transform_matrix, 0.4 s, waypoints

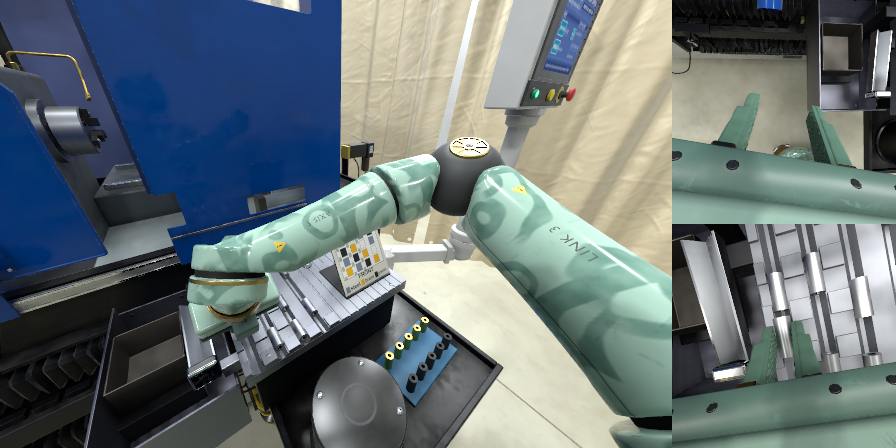R 547 18 195, 46 11 -88, 22 -98 0, 17. L 410 338 378, 50 0 -87, 0 -100 0, 50. Base. Head -23 29. Camera 232 -35 543, 81 -34 -48, -39 -92 0
right matrix: 0.863 0.217 0.457 0.547 0.189 -0.976 0.106 0.018 0.469 -0.005 -0.883 0.195; gripper: 0.017
left matrix: 0.866 0.001 0.500 0.410 -0.001 -1.000 0.004 0.338 0.500 -0.005 -0.866 0.378; gripper: 0.050
base: 0.000 0.000 0.000
head: -0.399 0.499

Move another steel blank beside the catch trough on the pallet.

right matrix: 0.865 0.209 0.456 0.548 0.186 -0.978 0.097 0.018 0.466 0.001 -0.885 0.180; gripper: 0.000
left matrix: 0.866 0.001 0.500 0.410 -0.001 -1.000 0.005 0.338 0.500 -0.005 -0.866 0.378
